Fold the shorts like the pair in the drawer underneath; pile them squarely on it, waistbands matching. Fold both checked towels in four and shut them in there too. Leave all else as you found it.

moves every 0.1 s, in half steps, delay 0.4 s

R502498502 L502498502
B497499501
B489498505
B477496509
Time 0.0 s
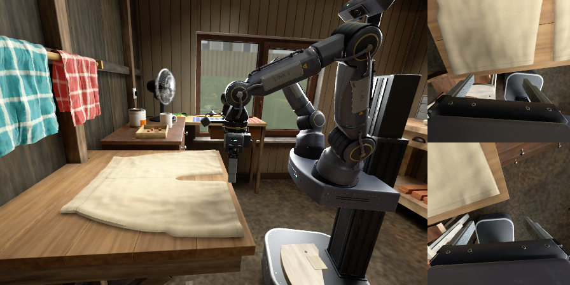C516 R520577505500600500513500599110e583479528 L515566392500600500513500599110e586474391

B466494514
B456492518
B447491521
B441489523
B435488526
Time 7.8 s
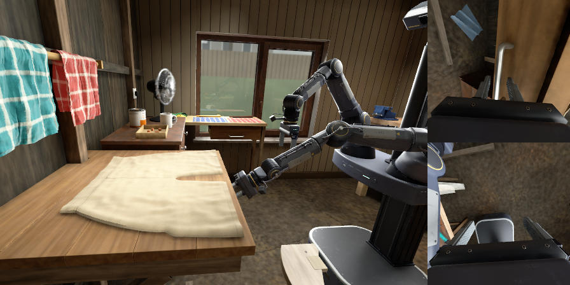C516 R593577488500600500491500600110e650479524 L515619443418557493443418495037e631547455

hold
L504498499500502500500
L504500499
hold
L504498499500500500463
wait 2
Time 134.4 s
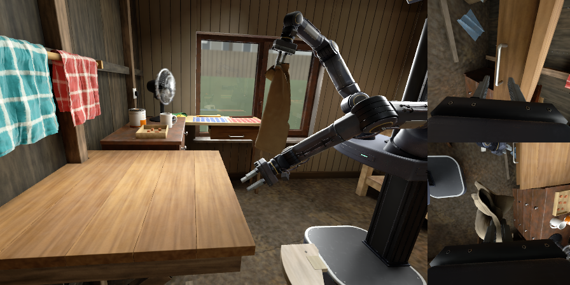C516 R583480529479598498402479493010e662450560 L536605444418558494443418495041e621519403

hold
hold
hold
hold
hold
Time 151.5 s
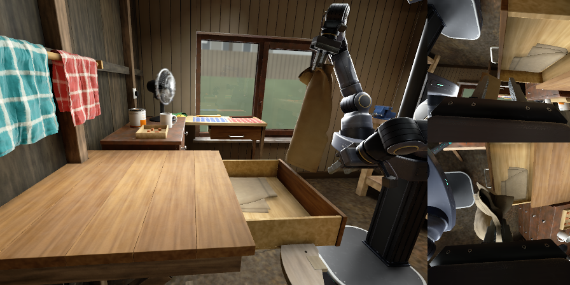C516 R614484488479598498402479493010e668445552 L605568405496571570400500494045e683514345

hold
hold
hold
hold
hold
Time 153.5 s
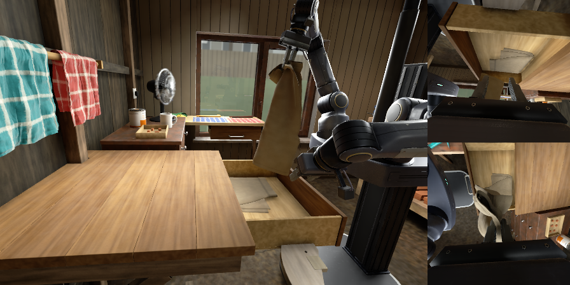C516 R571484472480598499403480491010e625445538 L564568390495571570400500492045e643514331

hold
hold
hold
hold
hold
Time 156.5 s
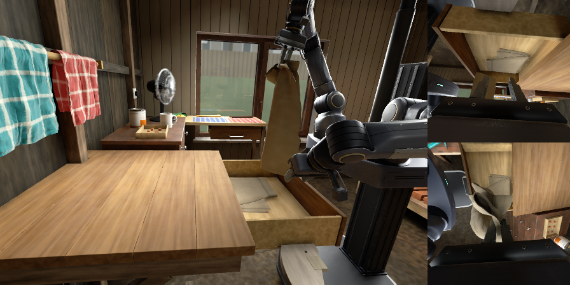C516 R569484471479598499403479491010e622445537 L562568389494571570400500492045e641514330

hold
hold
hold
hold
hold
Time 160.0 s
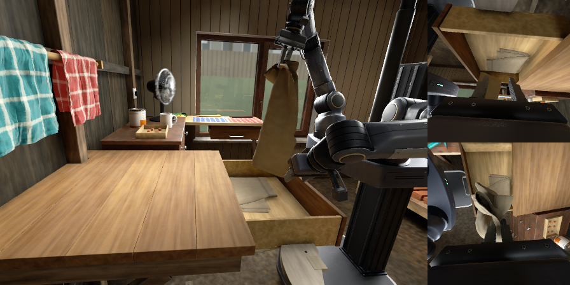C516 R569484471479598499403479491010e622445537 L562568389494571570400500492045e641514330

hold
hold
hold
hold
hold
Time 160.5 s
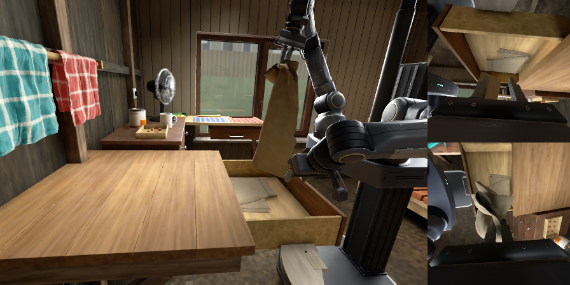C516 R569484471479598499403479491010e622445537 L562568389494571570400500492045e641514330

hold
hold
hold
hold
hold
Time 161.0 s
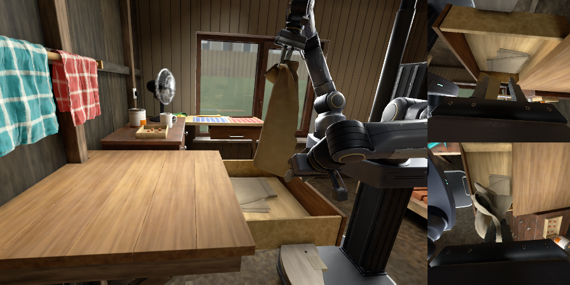C516 R569484471479598499403479491010e622445537 L562568389494571570400500492045e641514330

hold
hold
hold
hold
hold
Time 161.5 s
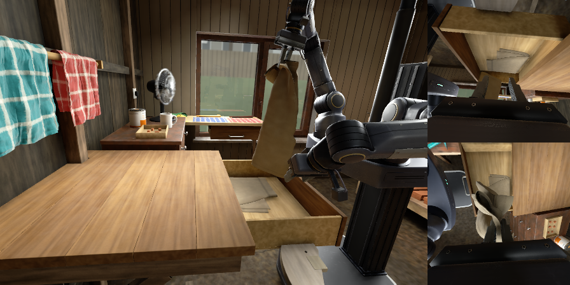C516 R569484471479598499403479491010e622445537 L562568389494571570400500492045e641514330

hold
hold
hold
hold
hold
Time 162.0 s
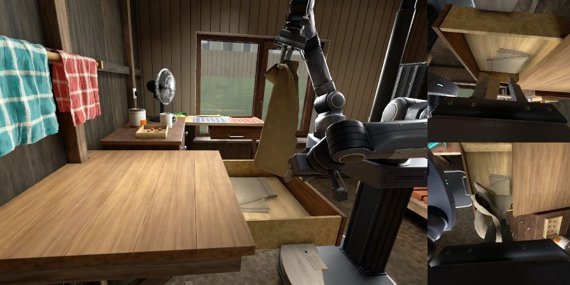C516 R569484471479598499403479491010e622445537 L562568389494571570400500492045e641514330

hold
hold
hold
hold
hold
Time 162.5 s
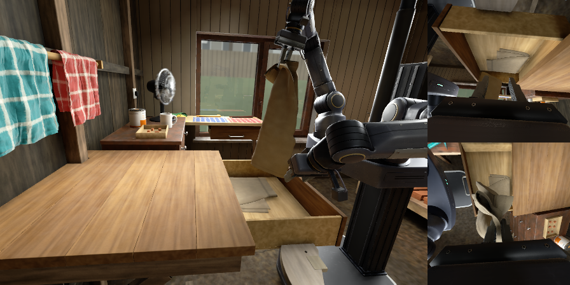C516 R569484471479598499403479491010e622445537 L562568389494571570400500492045e641514330

hold
hold
hold
hold
hold
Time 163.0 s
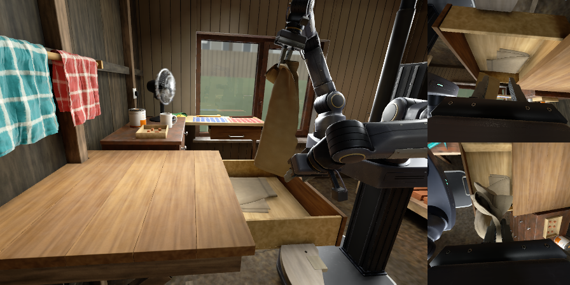C516 R569484471479598499403479491010e622445537 L562568389494571570400500492045e641514330

hold
hold
hold
hold
hold
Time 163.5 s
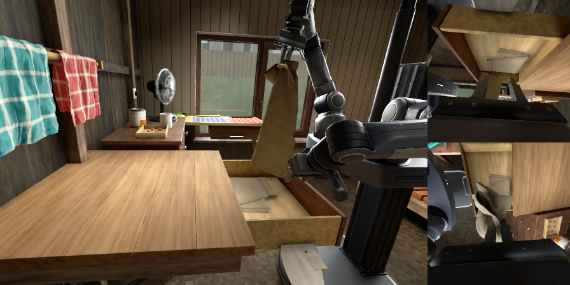C516 R569484471479598499403479491010e622445537 L562568389494571570400500492045e641514330

hold
hold
hold
hold
hold
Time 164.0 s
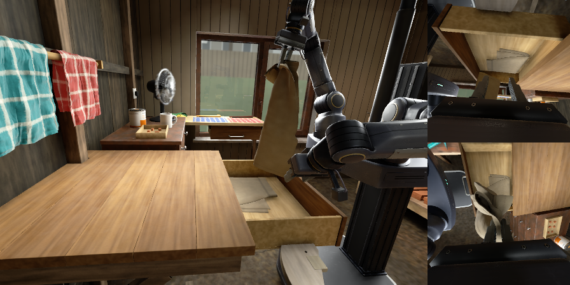C516 R569484471479598499403479491010e622445537 L562568389494571570400500492045e641514330

hold
hold
hold
hold
R507502503
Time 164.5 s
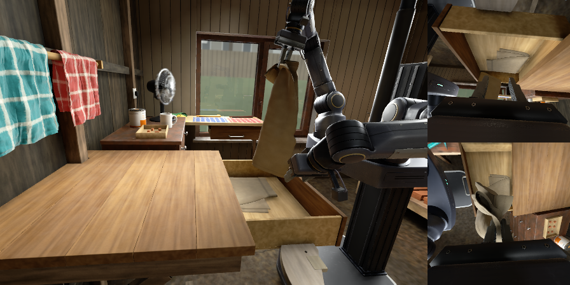C516 R569484471479598499403479491010e622445537 L562568389494571570400500492045e641514330

R511508502
R516514501
R518518500
R519520502
R519520502
R519520502498502500500
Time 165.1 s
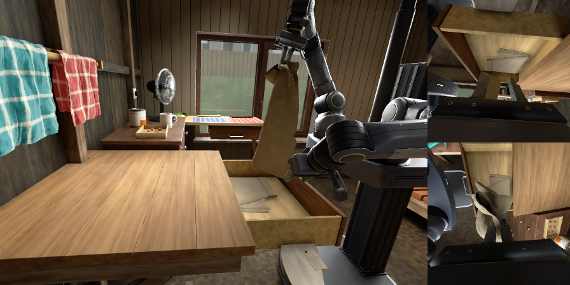C516 R570485471479598499403479491010e624444537 L562568389494571570400500492045e641514330

R518520500
R516520501
R515522501
R515522501
R515522501
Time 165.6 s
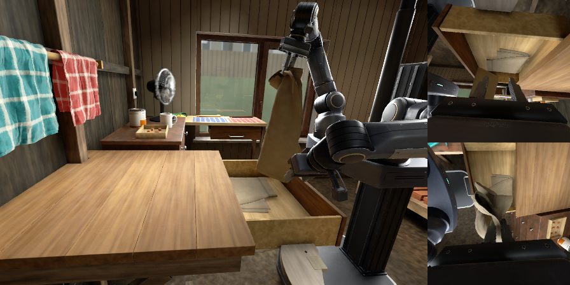C516 R575491471479598498403479492010e628444539 L562568389494571570400500492045e641514330

R515522501
R513522501
R511520502
R511522502
R513524501
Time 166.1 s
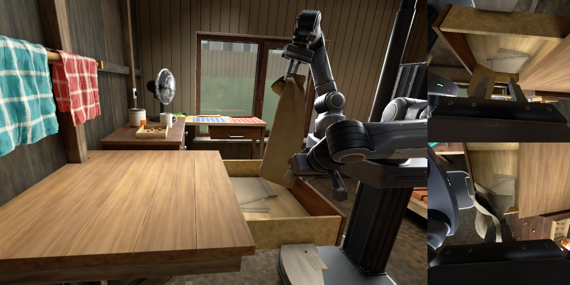C516 R578498471479598498403479492010e630443539 L562568389494571570400500492045e641514330

R512524499
R510524500
R510524500
R509522502
R508524500
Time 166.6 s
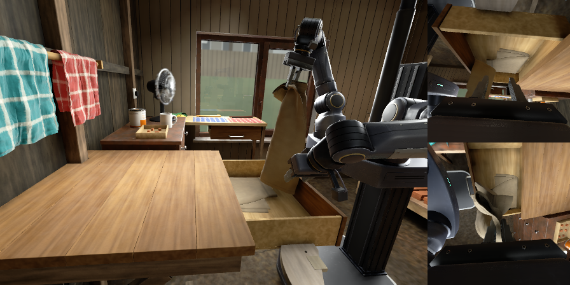C516 R581504470479598498403479492010e631443540 L562568389494571570400500492045e641514330

R508524500
R508524500
R506518501
R504512501
R504506501
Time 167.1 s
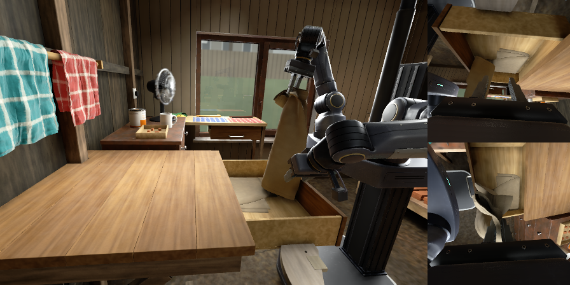C516 R582511470479598498403479492010e631443540 L562568389494571570400500492045e641514330

hold
hold
hold
R501498504
hold
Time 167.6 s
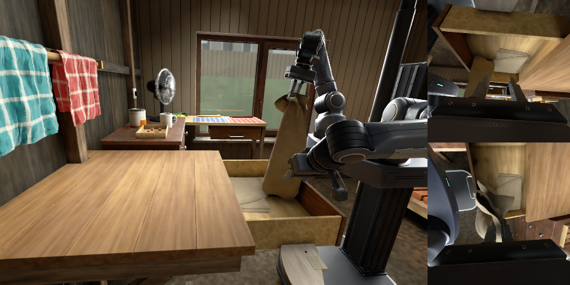C516 R583515469479598498403479492010e630443539 L562568389494571570400500492045e641514330

hold
hold
hold
hold
hold
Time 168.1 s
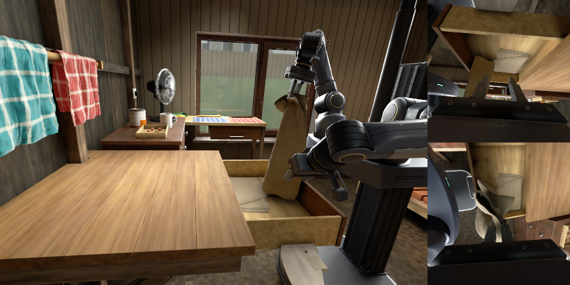C516 R583515470479598498403479492010e630443540 L562568389494571570400500492045e641514330

hold
hold
hold
R494498501
R484498501
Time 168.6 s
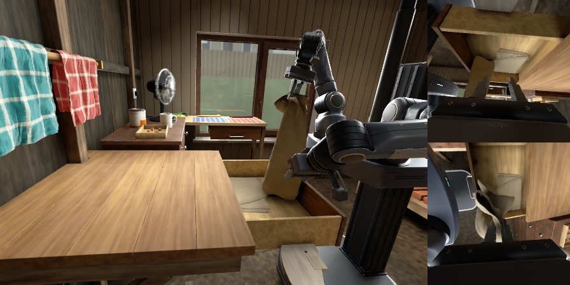C516 R583515470479598498403479492010e630443540 L562568389494571570400500492045e641514330

R474500502
R469500501500502500500
R466500501
R466500501
R466502501
R467502501
R467502501
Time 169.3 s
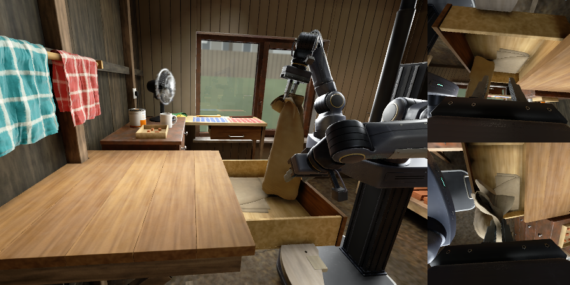C516 R577516469479598498402479493010e624445539 L562568389494571570400500492045e641514330

R466502501e467514499
R466502501
R464502502
R467502501
R467504501
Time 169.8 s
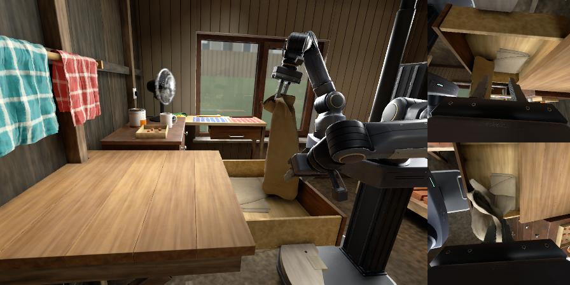C516 R566517469479598499402479493010e617447537 L562568389494571570400500492045e641514330

R466504501
R466504501
R466504503
R466504503
R466506501
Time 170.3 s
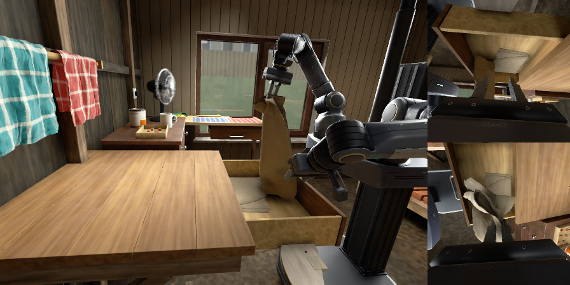C516 R558518469479598499402479493010e610450536 L562568389494571570400500492045e641514330

R466506501
R466506501
R466508501
R467508501
R468508503
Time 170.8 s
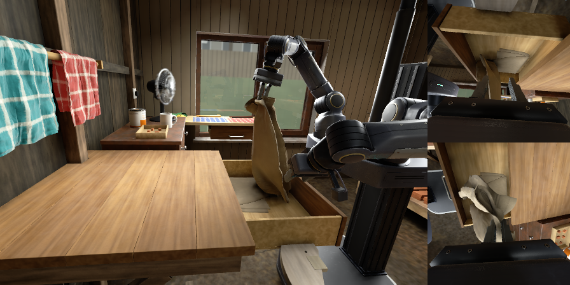C516 R548520469479598499402479493010e604454534 L562568389494571570400500492045e641514330

R468510503
R470510502
R472510502
R472510502
R471514500
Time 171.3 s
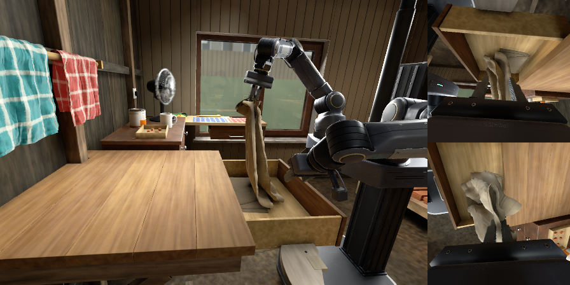C516 R537523469479598499402479493010e598458532 L562568389494571570400500492045e641514330

R471514500
R472516502
R474518502
R474520502
R474522502e474526493
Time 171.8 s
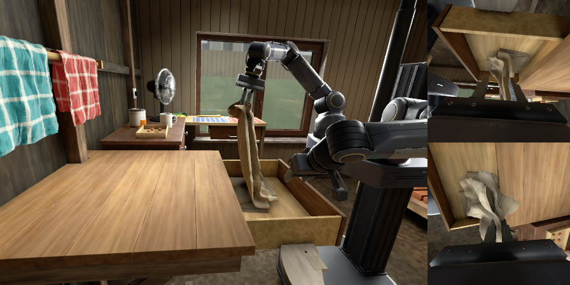C516 R530527469479598499402479493010e592462529 L562568389494571570400500492045e641514330

R474524502
R476524503
R478524503
R478524503
R482522502
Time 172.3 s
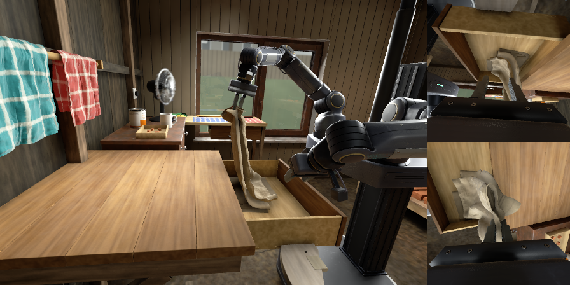C516 R522533468479598499402479493010e586467527 L562568389494571570400500492045e641514330

R488514501
hold
hold
hold
hold
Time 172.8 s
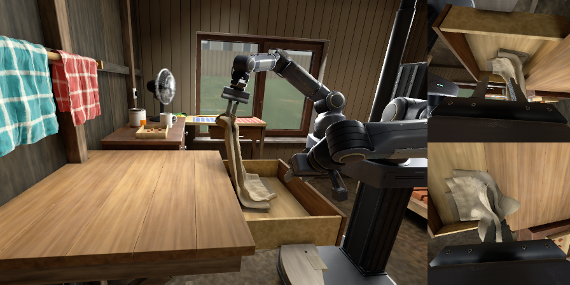C516 R516540468479598499402479493010e583472525 L562568389494571570400500492045e641514330

hold
hold
hold
hold
hold
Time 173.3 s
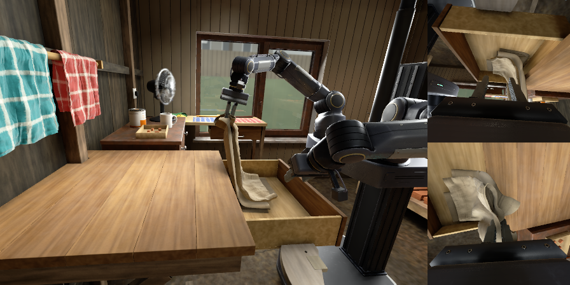C516 R516540468479598498403479493010e583472525 L562568389494571570400500492045e641514330

R500498502
hold
hold
hold
hold
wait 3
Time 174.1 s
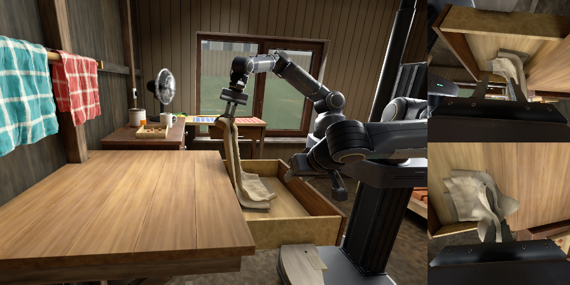C516 R516540468479598499402479493010e583472525 L562568389494571570400500492045e641514330

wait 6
R500504502
R498512500
R498522500
R496528499
R496530499
R498530500
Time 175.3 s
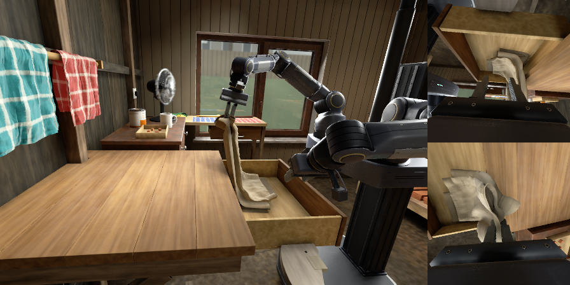C516 R515541468479598499402479493010e582472525 L562568389494571570400500492045e641514330

R500528500
R500530500
R500530500
R500530502
R502528502
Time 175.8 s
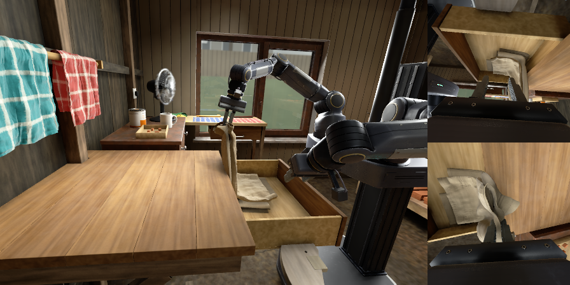C516 R514550467479598499403479493010e580476524 L562568389494571570400500492045e641514330

R504530501
R506530501
R506530501
R508530500500500498500
R508530500e491520504
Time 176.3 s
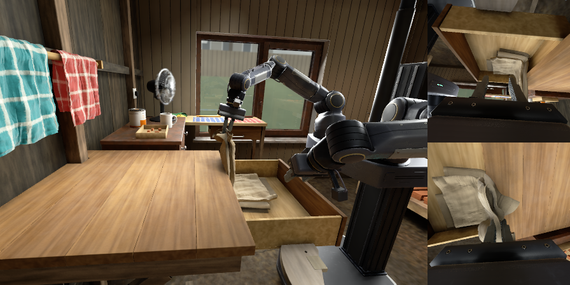C516 R514558467479598499402479493010e578479523 L562568389494571570400500492045e641514330

R511530502
R511528502
R509522502
R509514502
R505506503
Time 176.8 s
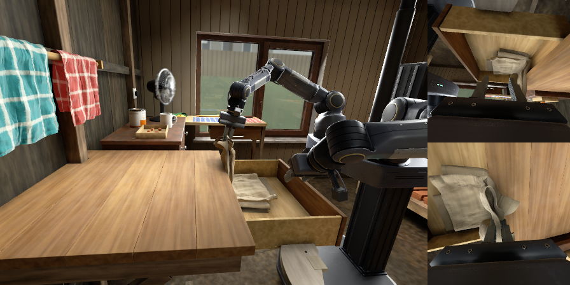C516 R516567467480598498402480493010e576482524 L562568389494571570400500492045e641514330

hold
hold
hold
hold
hold
